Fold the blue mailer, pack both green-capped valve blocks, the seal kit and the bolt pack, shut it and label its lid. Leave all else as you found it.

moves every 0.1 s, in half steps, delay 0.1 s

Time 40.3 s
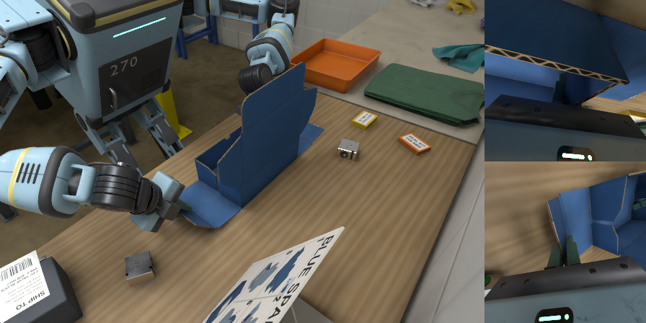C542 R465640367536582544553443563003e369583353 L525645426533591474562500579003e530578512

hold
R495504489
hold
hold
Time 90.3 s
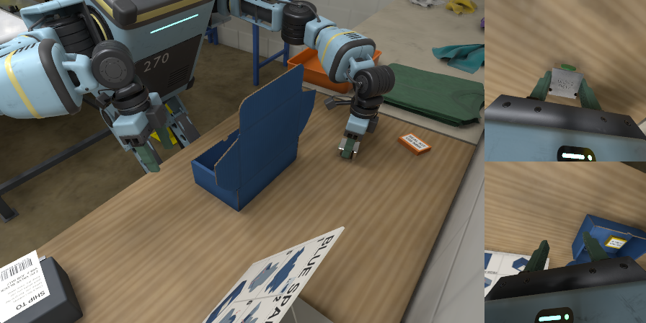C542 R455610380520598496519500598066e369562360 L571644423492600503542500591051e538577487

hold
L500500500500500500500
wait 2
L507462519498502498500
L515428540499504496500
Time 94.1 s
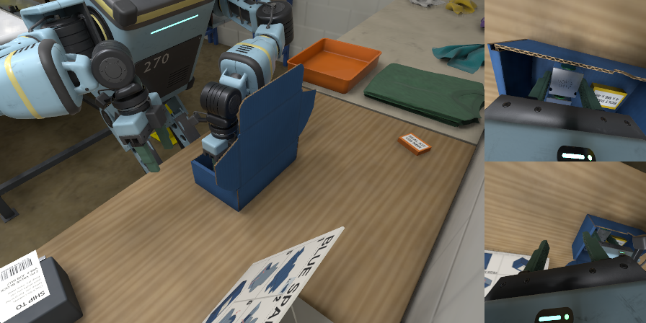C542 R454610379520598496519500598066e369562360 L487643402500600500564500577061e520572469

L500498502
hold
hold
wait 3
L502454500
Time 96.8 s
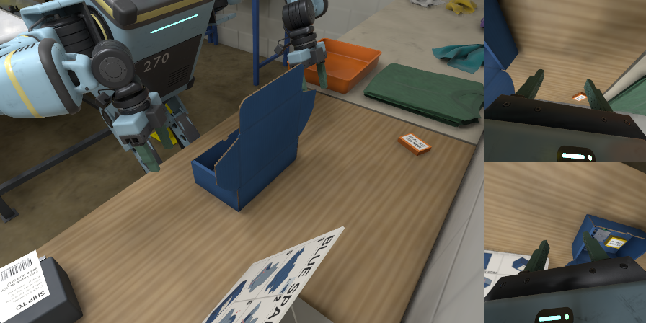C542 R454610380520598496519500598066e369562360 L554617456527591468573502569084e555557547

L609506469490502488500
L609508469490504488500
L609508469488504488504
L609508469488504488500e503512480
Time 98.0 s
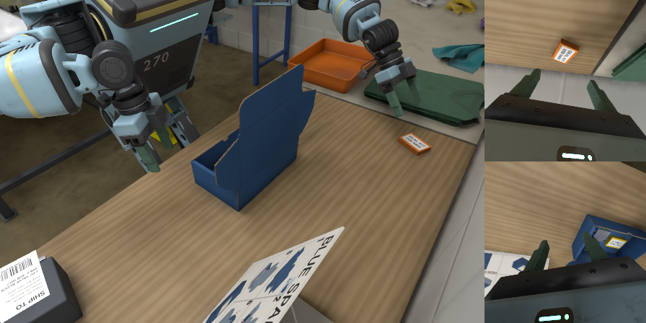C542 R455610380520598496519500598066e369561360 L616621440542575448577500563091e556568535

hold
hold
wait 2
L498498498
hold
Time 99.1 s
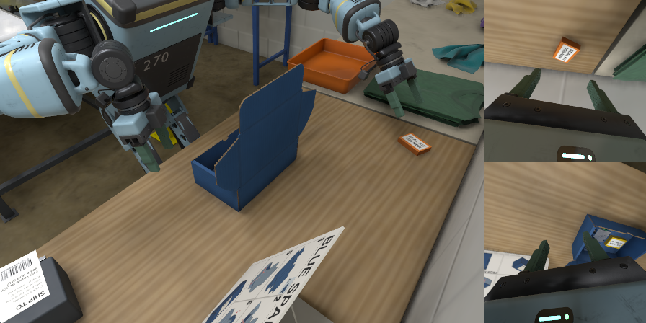C542 R454610380520598496519500598066e369561360 L616622438543574448578500563091e556569533

L519560468
L518562472498500498500
L517558476
L515552480
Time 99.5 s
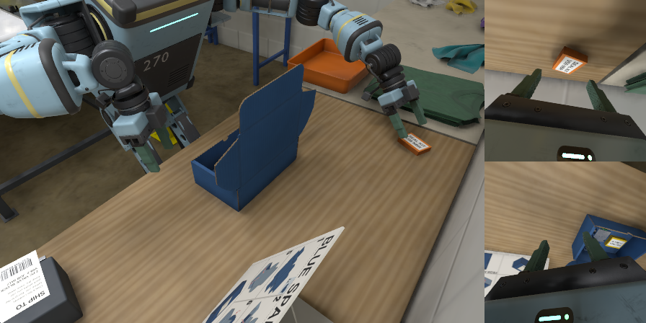C542 R455610379520598496519500598066e369561360 L619634432543572446578500562088e554578522

L512540486
L507524493
hold
hold
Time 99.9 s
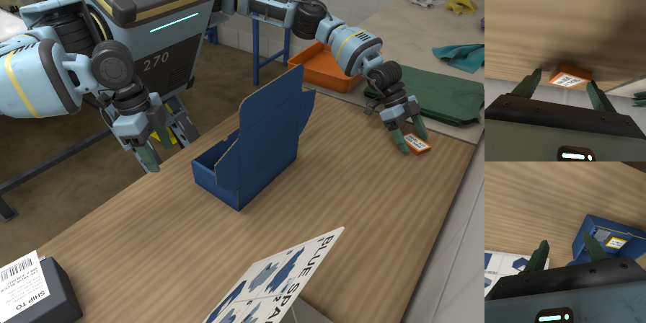C542 R455610379520598496519500598066e369561360 L622645428543572446578500562088e551584514

L500498500500500500493
hold
L500500500500500500493
hold
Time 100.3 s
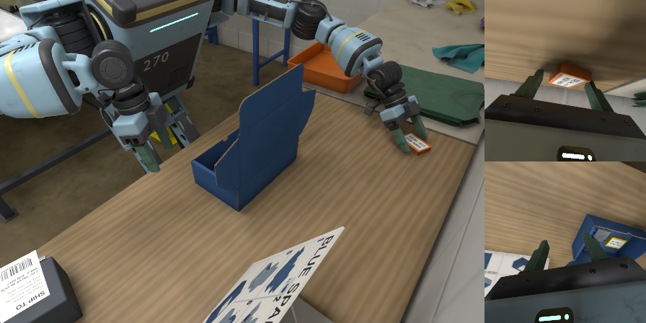C542 R455610380520598496519500598066e369561360 L622644428543572446578500563081e551584514

L500500500500500500493
hold
L500500500500500500493
hold
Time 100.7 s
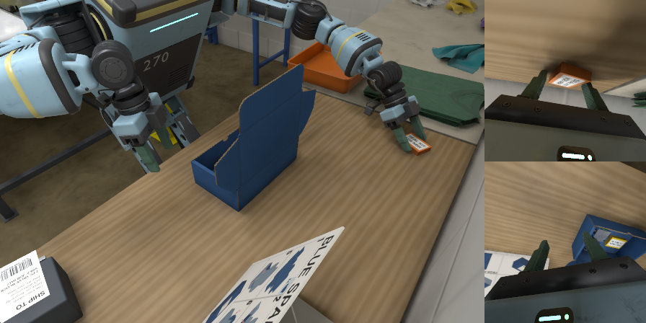C542 R455610380520598496519500598066e369561360 L622644428543572446578500563068e551584514

L500500500500500500493
hold
L500500500500500500493
hold
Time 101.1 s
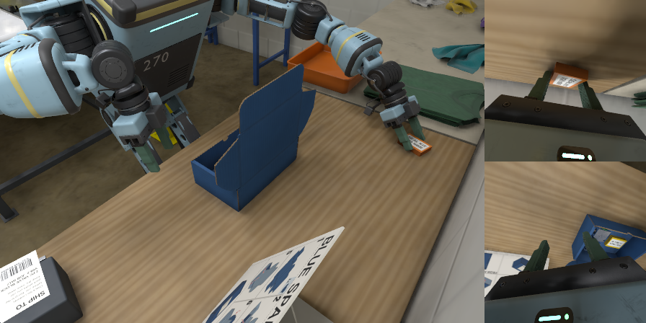C542 R455610380520598496519500598066e369561360 L622644428543572446578500563054e551584514

L500500500500500500493
hold
L500500500500500500493
L500500500500500500504
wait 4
L490460511
L481418524
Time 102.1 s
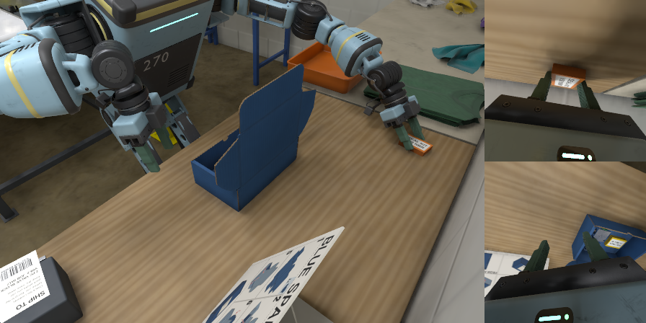C542 R455610379520598496519500598066e369561360 L622644428543572446578500562048e551584514

L477396533
L471404532e517434567
L459416533
L441432534502498502500
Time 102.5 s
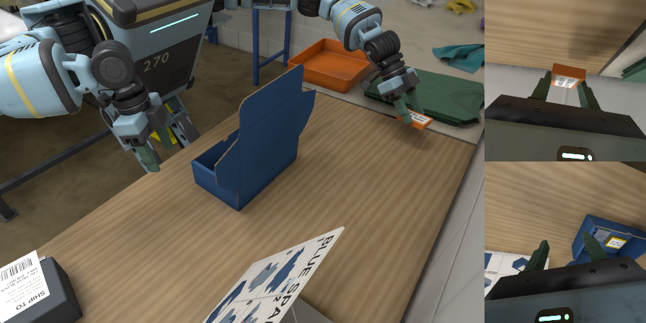C542 R455610380520598496519500598066e369562360 L616623434544572446578500563048e555571528

L423454534502496502500
L406484533503496505500
L399498532503496505500
L399498530503496505500
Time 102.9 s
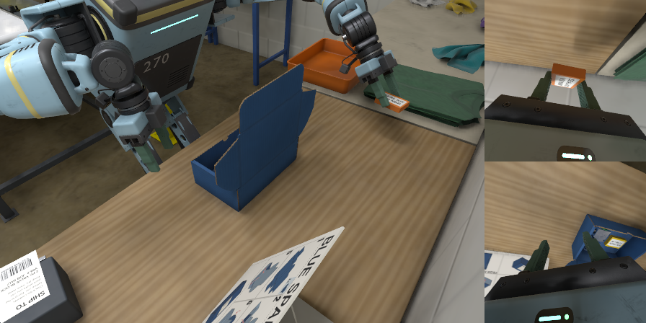C542 R455610380520598496519500598066e369562360 L599616441544573448576500565048e556563542

L399500532503496505500e495490536
L397500532503496505500e496492530
Re500496500 L397500530504496503500e497496524
L397502532506496503500e498498516
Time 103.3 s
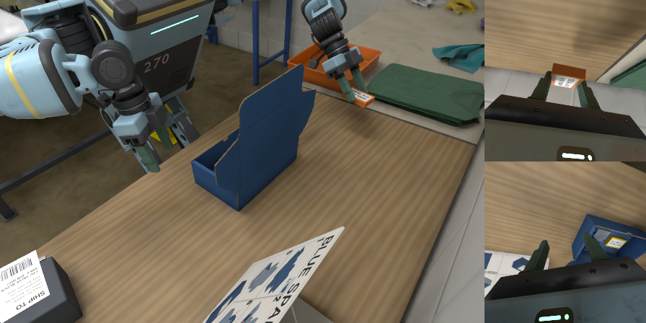C542 R454610380520598496519500598066e369562360 L577616448544575451574501567048e555562550

L399496530503494505500e497488506
L399504532503494505500
L399500528503496505500
L398504522505496505500
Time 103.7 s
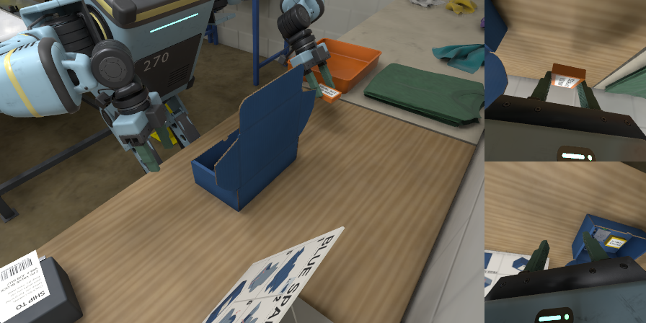C542 R454610380520598496519500598066e369561360 L555616455544577454572501570048e554561553

L404498493504496503500
L411500461504496503500e508488400
L422502435505496505500e501486377
L435500418503494505500e490490369
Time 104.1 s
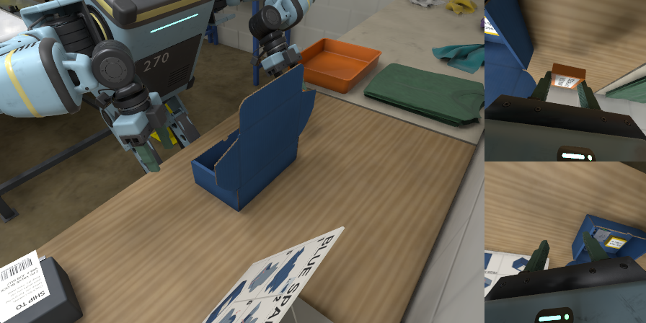C542 R455610380520598496519500598066e369561360 L537616453543579457570500571048e556560540

L439498415504496503500
L439500415504496503500
L439500415501496504500
L439502415501496504500
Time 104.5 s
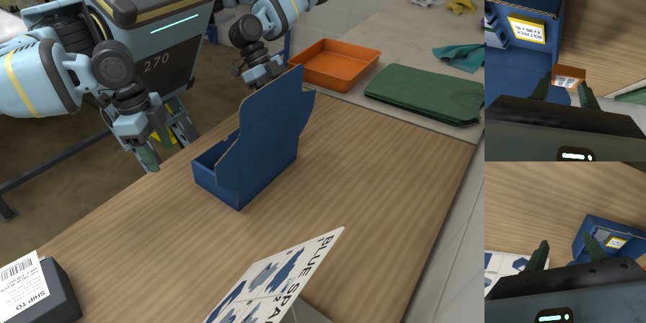C542 R455610380520598496519500598066e369561360 L522616433543582462567500574048e552558513

L441508417502496502500
L444520421502498502500
L461550446502498502500
L481580475
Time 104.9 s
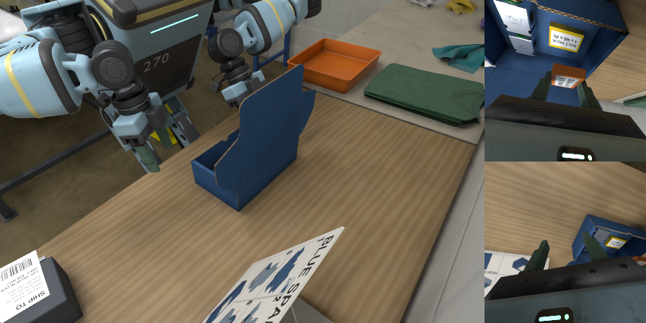C542 R454610379520598496519500598066e369561360 L510619416542584465565500576048e542561491

L495586493
L498574500
L500554500
L500536500500500500514
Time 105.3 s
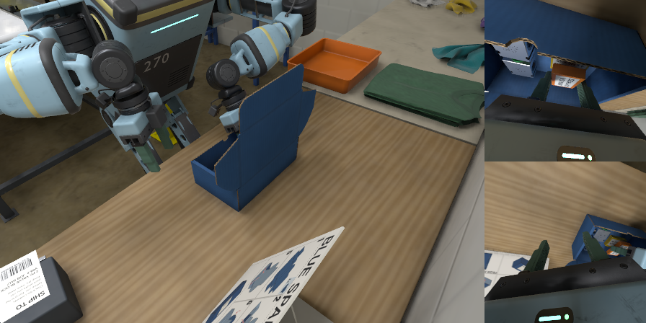C542 R455610380520598496519500598066e369561360 L509635414542584465564500577048e538571486

L500518500
hold
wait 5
L502500502
hold
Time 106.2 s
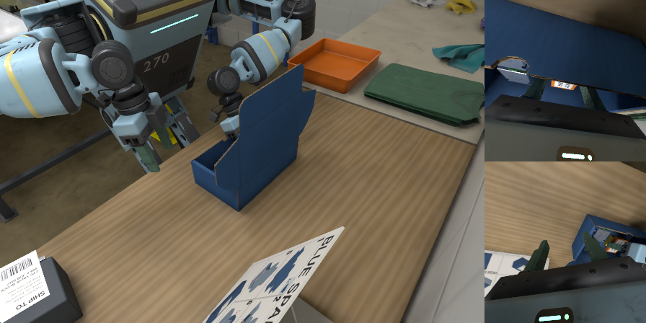C542 R455610380520598496519500598066e369561360 L509639414542584465564500577062e538573486

hold
hold
L500454500
L500408500
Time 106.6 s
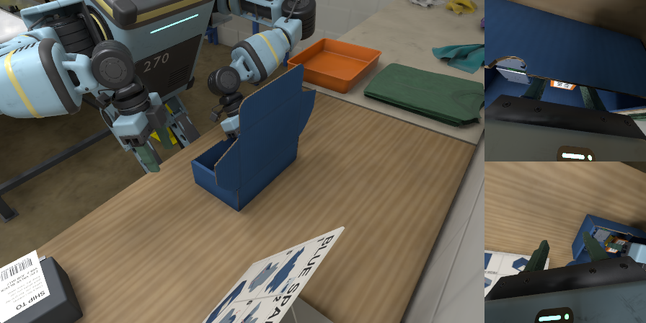C542 R455610379520598496519500598066e369561360 L509639414542584465564500577062e538573486

L500388500
L500400500
L500436500
L500478500
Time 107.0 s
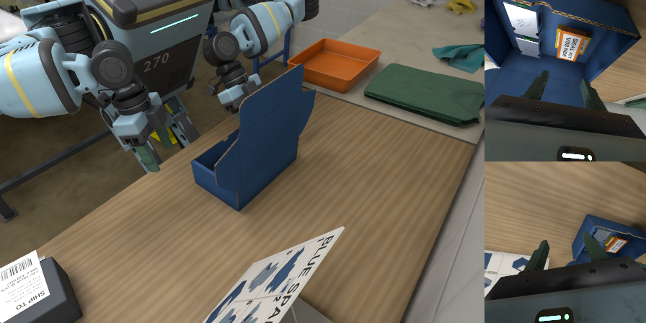C542 R454610380520598496519500598066e369561360 L509617414542584465565500576062e539562488

hold
hold
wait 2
B496498500
B486493498
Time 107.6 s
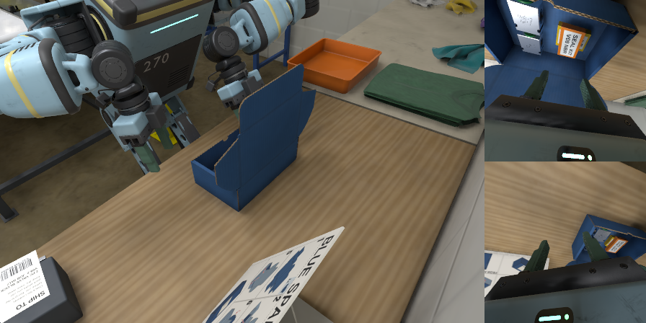C542 R454610380520598496519500598066e369561360 L509616415542584465564500576062e539560488

B473487497
B461481495
B452476495
B449475494
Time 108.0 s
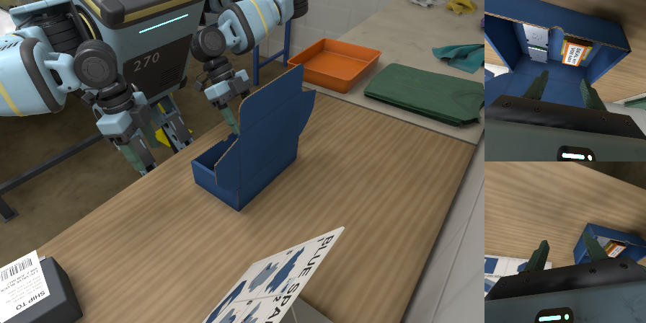C542 R443610382520598496520500598066e357561363 L498616416541584465565500576062e528560490

B453477495
B461481495
B472486497
B486493498
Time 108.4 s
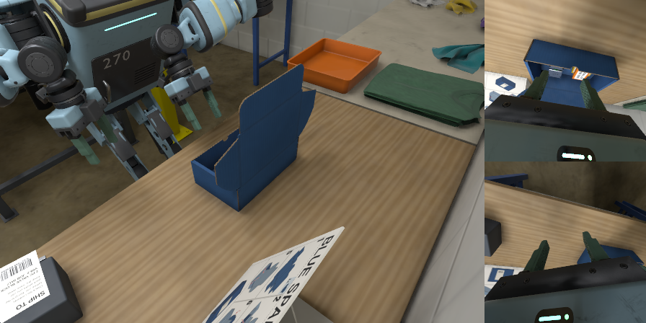C542 R418610387520598495521500598066e333561370 L473615420541584464566500575062e506560493

hold
hold
hold
hold
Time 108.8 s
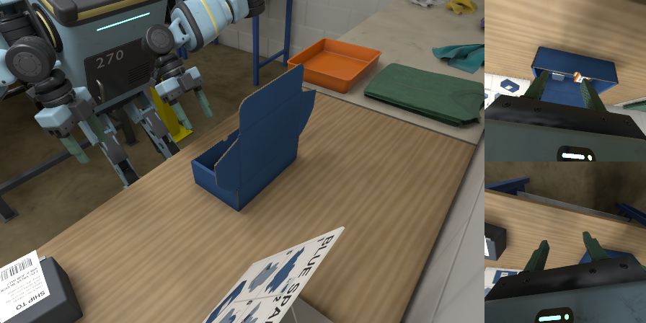C542 R415610387520598496522500598066e328561371 L470616421541584464567500575062e502560494

hold
hold
hold
hold
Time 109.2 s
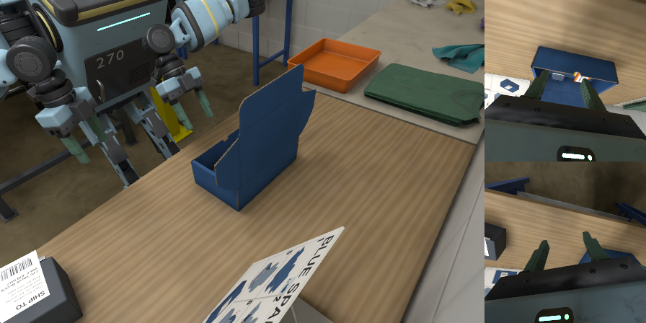C542 R415610387520598495522500598066e329561371 L470616421541584464567500575062e502560494

hold
R527500494 L537494521500510500500
R556500490 L575488541498520500500
R570500490500498500500 L596486550498522500500
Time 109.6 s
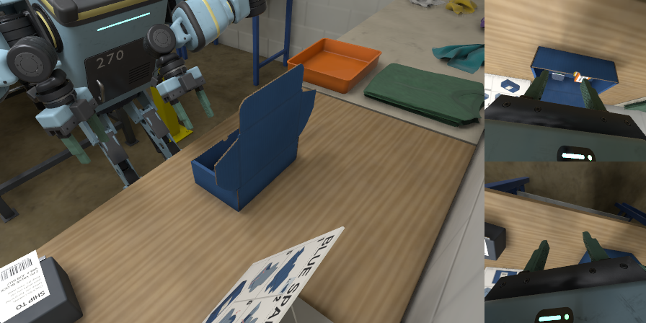C542 R416610387520598496522500598066e330561370 L472615422540584463569500573062e505560497

R568500487 L594486550498522498500
R565500485 L590484549498524498500
R564500487498498500500 L588484549498524500500
R566500487e565486497 L590484549498522500500
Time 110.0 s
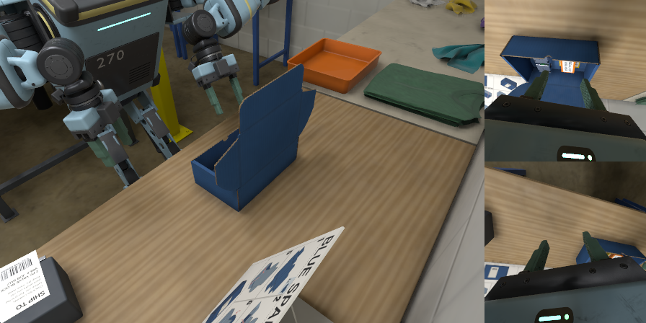C542 R431610384520598496521500598066e345560367 L492612433534583455580500560062e516559521

R566500487 L592484551498522498500
R564498487 L590486551498522498500
R560500488500498500500 L586486548498522500497
R554500489 L581486544498520500500
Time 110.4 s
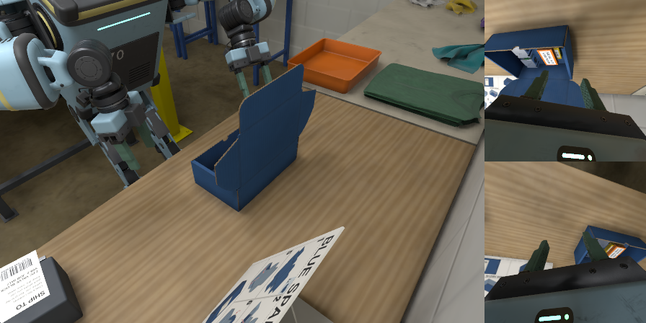C542 R444610382520598496520500598066e358558367 L509609442527582450588500547062e520559545

R544500492 L569490538498518498500
R525500495 L539494522
R508500497 L513498508500504500500
hold
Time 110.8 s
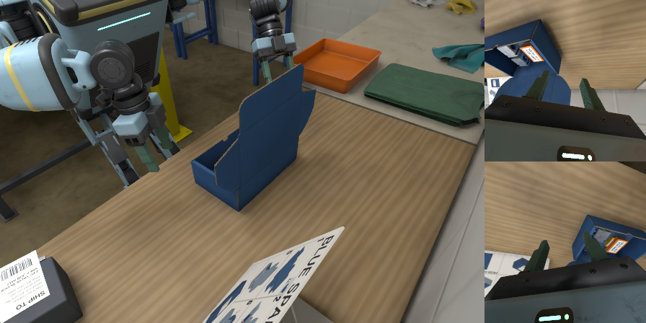C542 R454610380520598496519500598066e367558368 L525607451520581445594500535059e519561558

hold
R515494492496500485500 L510496487492500497500e500496500
R529490484494500471500 L521490477483500494500
R533488478495500465500 L524488473479500491500
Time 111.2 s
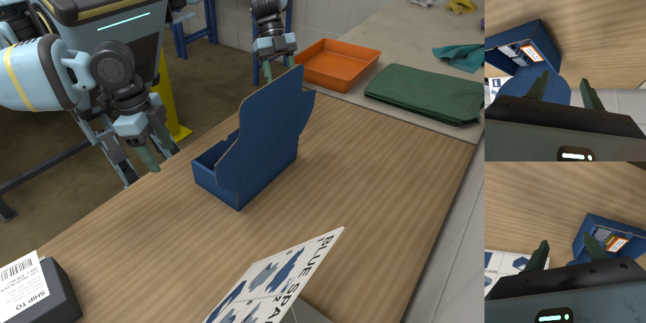C542 R455610380521598496519500598066e366558368 L526606451520581444594500534059e519561559

R533488478495500465497 L524488473479500493500
R533488478493500465500 L524488473481500493500
R535488481493500465500 L524488473481500493500
R533488478493500465500 L522488471479500493500
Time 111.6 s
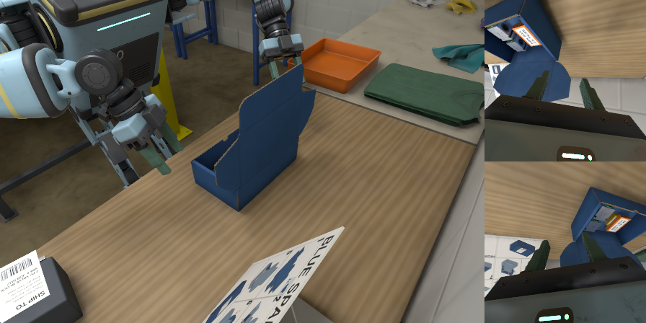C542 R463607375548587491519500598063e360562367 L532603445524569432594500534059e519563559

R533486478493500465500 L524488471479500493500
R533486480493500467500 L525490467481500491500
R533486480493498467497e482514499 L528496461481500491500
R535488479493500465500 L523508455484500496500
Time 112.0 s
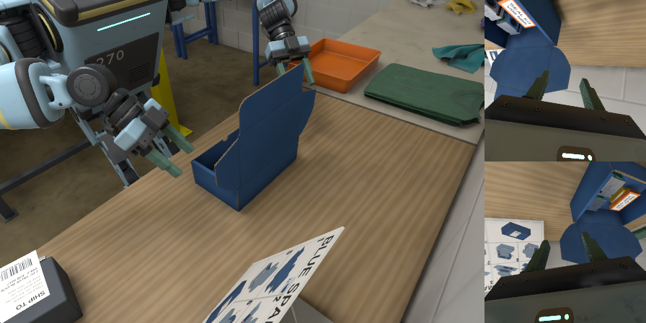C542 R470604370568572487519500598063e356566366 L537601438528557423594500534059e520566558

R544492478493500467500 L519516452490500497500
R557508482495500475500 L514520456
R569518485497500481500 L509518463
R561522496497500490500 L502514472
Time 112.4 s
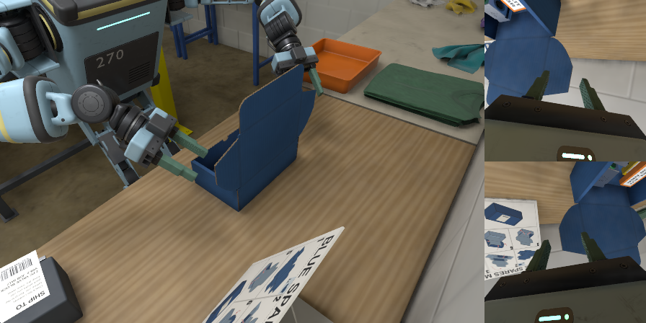C542 R480603366583554484519500598060e358571366 L541604428529550419594500534059e520570550

R546518504 L495508479
R523508505 L495502489
L499500496
hold
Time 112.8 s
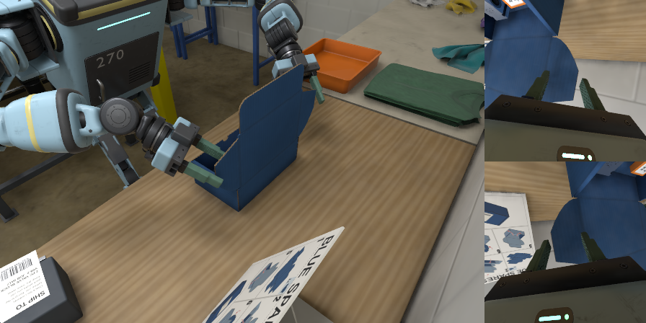C542 R490606366585550484519500598060e366575367 L541606424529550419594500533059e520572545

hold
R505500511 L491500495
R507500521 L479500491
R496500532 L466500499
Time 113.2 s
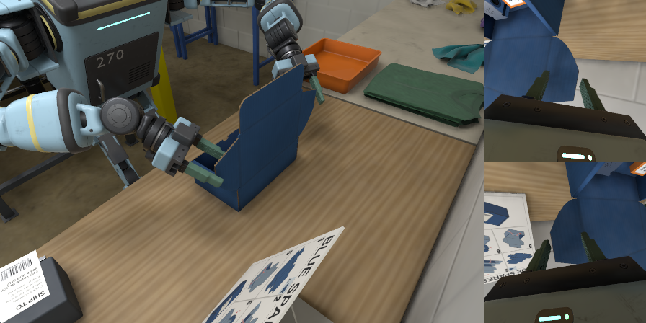C542 R490606367585550483519500598060e367575367 L540606423529550419594500534059e520572544

R483500538500500500496 L458498512500500500497e500502512
R481500550 L448498513e500502512
R486498555502498498491 L445498506498502502500e500504502
R493498550502502498500 L451500501500496502494
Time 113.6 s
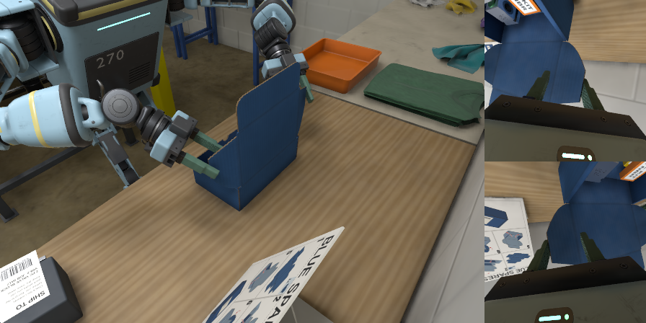C542 R487606373585550482520501598057e365577367 L533605425530550419594499535057e520573546

R496498540500510500492 L460498498500490500487
R500496528500518500500 L472498496500482500500
R503496519500526500492 L485496494500474500492
R505496511500530500500 L491496495500470500500
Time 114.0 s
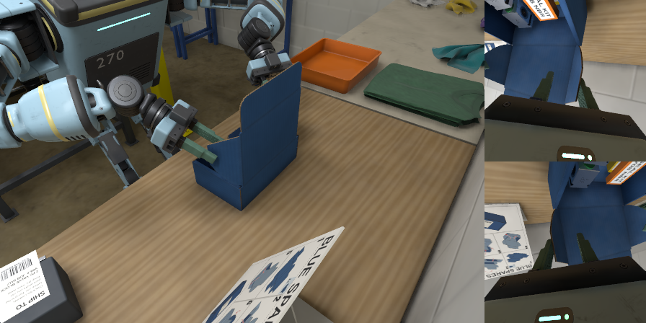C542 R486606381583550476528500596044e367579368 L525605425536550421591500542044e520575544

R505496509498530500492e545502510 L493496495500468500492
R503496508498532500500 L493496495500468500500
R503496508500532500492 L491496493500468500491
R505496509500532500500 L493496493500468498500
